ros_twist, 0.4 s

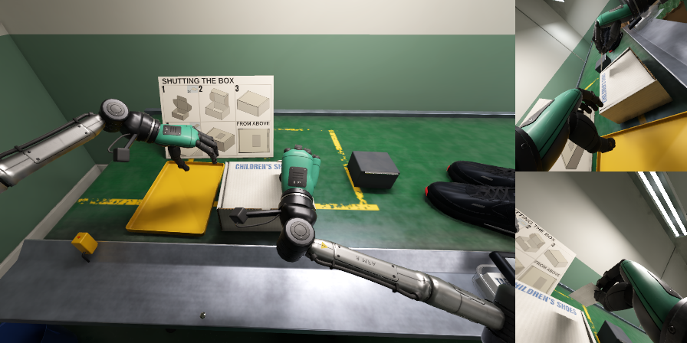R 542 -64 189, 84 -12 -52, 52 -6 85, 0, tips 16 42 123, 21 53 125, 4 52 125, -12 49 120, -27 51 110. L 585 181 144, 21 -20 -96, -20 95 -25, 66, tips 15 -6 125, 21 -87 125, 4 -87 125, -13 -88 122, -28 -89 109. Base. Head 2 35. Camera 138 3 514, 75 3 -66, 3 -100 0

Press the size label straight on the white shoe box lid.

right_twist: {linear: {x: 0.004, y: 0.086, z: -0.009}, angular: {x: -0.01, y: -0.04, z: 0.02}}
right_gripper: {position: 0.000}
right_thumb: {thumb_x: 0.000, thumb_y: 0.000, thumb_z: 0.000}
right_index: {index_x: 0.001, index_y: -0.002, index_z: 0.001}
right_middle: {middle_x: 0.000, middle_y: 0.000, middle_z: 0.000}
right_ring: {ring_x: 0.000, ring_y: 0.000, ring_z: 0.000}
right_little: {little_x: 0.000, little_y: -0.003, little_z: 0.000}
left_twist: {linear: {x: 0.024, y: 0.036, z: -0.009}, angular: {x: 0.06, y: 0.03, z: -0.25}}
left_gripper: {position: 0.066}
left_thumb: {thumb_x: 0.000, thumb_y: 0.000, thumb_z: 0.000}
left_index: {index_x: 0.000, index_y: 0.000, index_z: 0.000}
left_middle: {middle_x: 0.000, middle_y: 0.000, middle_z: 0.000}
left_ring: {ring_x: 0.000, ring_y: 0.000, ring_z: 0.000}
left_little: {little_x: 0.000, little_y: 0.000, little_z: 0.000}
cmd_vel: {linear: {x: 0.000, y: 0.000}, angular: {z: 0.000}}
head: {pan: 0.00, tilt: 0.00}
